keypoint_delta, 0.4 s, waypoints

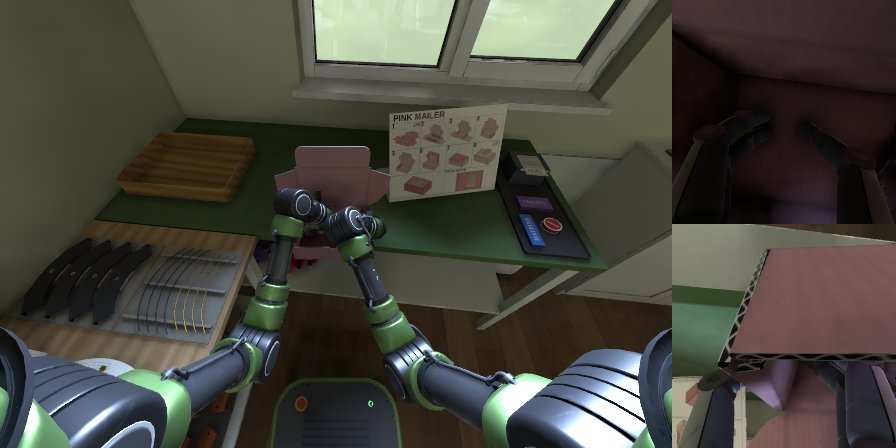R 101 658 479, 4 86 50, -100 7 -5, 22, tips 0 -16 144, 12 26 145, -12 20 146. L -51 665 493, -8 94 34, 100 6 5, 30, tips 0 24 145, 12 -23 147, -12 -22 146. Base. Head 0 52. Camera 687, 0 79 62, 100 0 0

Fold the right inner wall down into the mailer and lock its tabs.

R514502501459504497493496499t500517492i500491498m500484495 L499508501506500499497500499t500499500i500500500m500498503 B500500500 E501501
